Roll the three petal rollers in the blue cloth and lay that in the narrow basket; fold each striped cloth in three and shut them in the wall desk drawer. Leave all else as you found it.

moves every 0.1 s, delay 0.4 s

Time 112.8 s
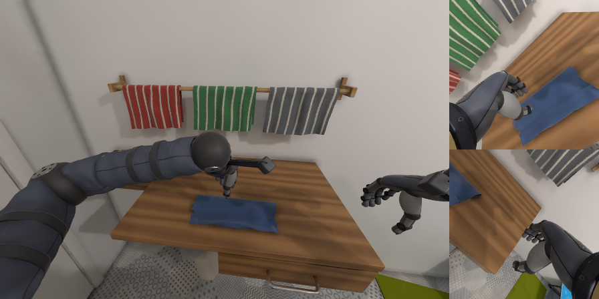C527 R594580319500600500491500600060t515509624i521584625m504584626r488585621l472587609e639557231 L503582343499600506478506403028t515475624i521432625m504432625r487431621l472429609e419555315 E505528

hold
L501501502t500509500i500492500m500492500r500491500l500491500
L502503503500499500500t500515500i500486500m500486500r500487501l501488500
L504505505t500513500r500487500
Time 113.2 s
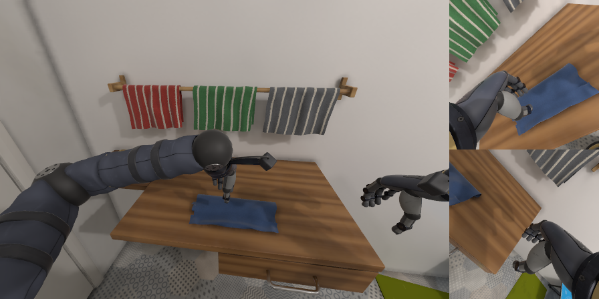C527 R594580319500600500491500600060t515509624i521584625m504584626r488585621l472587609e639557231 L503583341500600500484500401028t515475624i521432625m504432625r487431621l472429609e420555315 E505528

L505506506l500494500
L506507507l500496500
L505507507i500499500
L505507506
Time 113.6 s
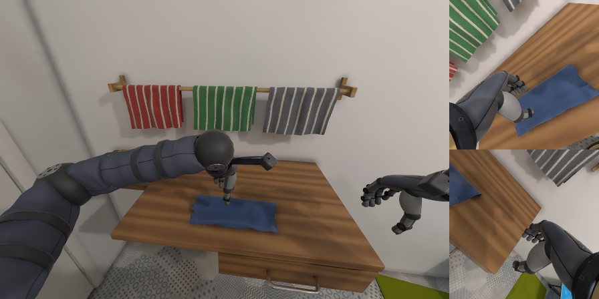C527 R594580319500600500491500600060t515509624i521584625m504584626r488585621l472587609e639557231 L504584342500600500485500401052t515487624i521419625m504419625r487419622l473418610e421556315 E505528

L505507506
L505508506501499500500
L504509505
L503509504
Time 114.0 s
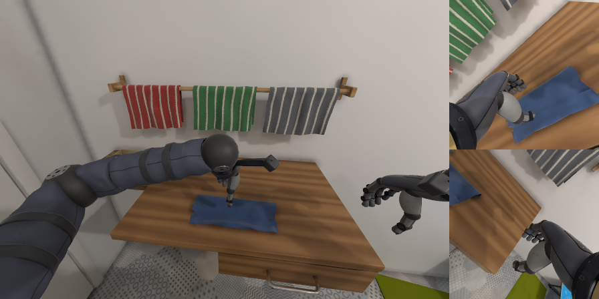C527 R594580319500600500491500600060t515509624i521584625m504584626r488585621l472587609e639557231 L506587344500600500485500401057t515490624i521418625m504418625r487416621l473414610e423557316 E505528

L502509502e501503500
L501511500e500501500
Re500500500 L500511499e498504499
L500511499e497508499
